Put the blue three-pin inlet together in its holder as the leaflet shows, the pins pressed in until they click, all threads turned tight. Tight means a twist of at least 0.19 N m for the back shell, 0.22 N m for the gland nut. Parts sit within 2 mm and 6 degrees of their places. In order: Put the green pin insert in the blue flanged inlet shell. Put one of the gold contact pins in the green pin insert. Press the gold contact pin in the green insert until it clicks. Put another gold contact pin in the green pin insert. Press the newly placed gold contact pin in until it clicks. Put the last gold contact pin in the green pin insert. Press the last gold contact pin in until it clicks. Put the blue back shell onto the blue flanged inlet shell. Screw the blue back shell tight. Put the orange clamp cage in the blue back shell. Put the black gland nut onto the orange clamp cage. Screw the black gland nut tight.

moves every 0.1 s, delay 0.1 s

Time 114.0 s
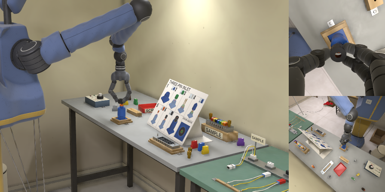C515 R469675922500600500600500503022t500477676i515522678m485522678e496534833

R497507501498500489500
R496507500500500489500
R496507500500500493500
R497505499
R499502499
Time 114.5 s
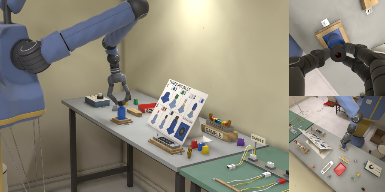C515 R469679922515599499599485503022t500477676i515522678m485522678e493533842

R501500500
R501499500500500503500
R501500500500500507500
R502500500500500509500
R501500500500500509500
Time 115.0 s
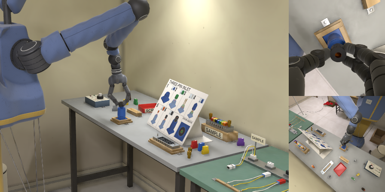C515 R470680922509600498600491503022t500477676i515522678m485522678e495536838

R500500500500500506500
R499500501
R498500501
hold
hold
